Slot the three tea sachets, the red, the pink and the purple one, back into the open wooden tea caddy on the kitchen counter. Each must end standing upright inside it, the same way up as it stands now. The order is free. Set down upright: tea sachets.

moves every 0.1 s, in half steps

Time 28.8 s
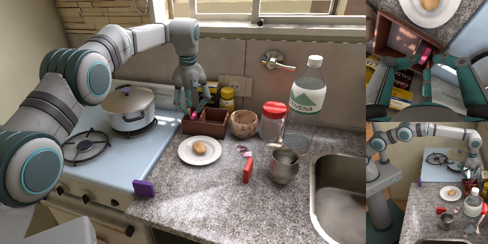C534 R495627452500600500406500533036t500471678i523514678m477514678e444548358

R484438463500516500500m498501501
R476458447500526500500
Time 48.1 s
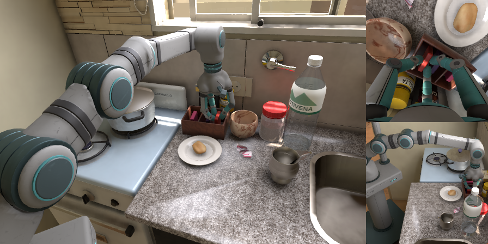C534 R518634446505600499405505532017t500479679i515509678m485509678e454556358

hold
Rt500503499i499499500m500498500
Rt500499500i499500500m501500500
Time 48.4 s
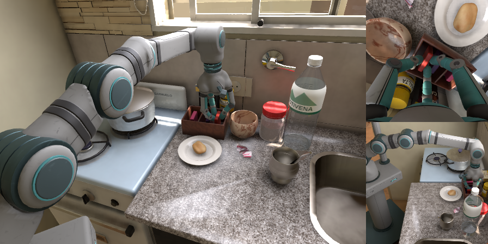C534 R518634446505600499405505532018t500479680i515509679m485510679e454556358

Rt500498500i502501500m498501500
Rt500496500i504502500m496502500
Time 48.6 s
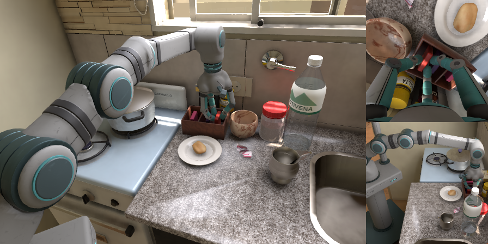C534 R518634446505600499405505532020t500477680i515510679m485510679e454556358

Rt500496500i505502500m495502500
hold
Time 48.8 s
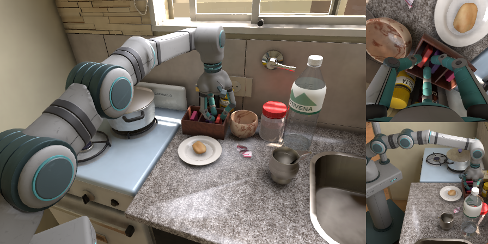C534 R518634446505600499405505532026t500475680i518511679m481512679e454556358

Rt500499500i503501500m497501500
hold
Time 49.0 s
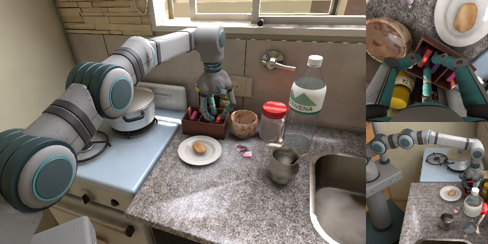C534 R518634446505600499405505532028t500474680i520512679m480512679e454556358

hold
hold
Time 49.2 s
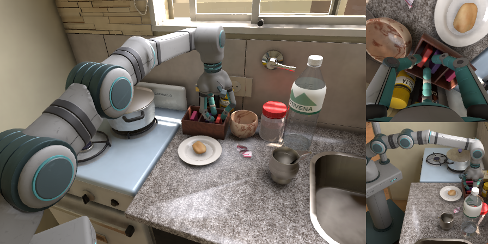C534 R518634446505600499405505532029t500474680i520512679m479512679e454556358

R500482500
R499462498t500495499i505503500m495503500
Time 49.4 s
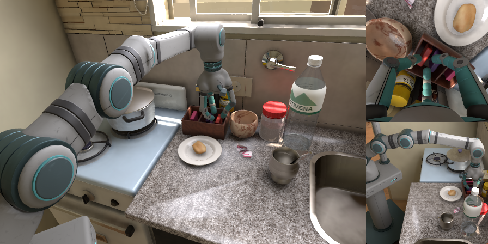C534 R518632446505600499405505532030t500474680i521512679m479512679e454556358

R498436494t500493499i507504500m493504500
R494426483t500496499i505503500m495502500
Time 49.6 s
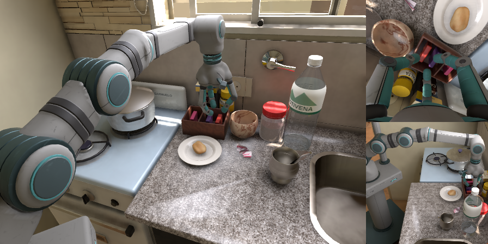C534 R518624445505600499405505532040t500469679i525515679m475515679e453554358

R489426468t500487500i513507500m488507500
R484436453499500503500t500486500i513507500m487507500
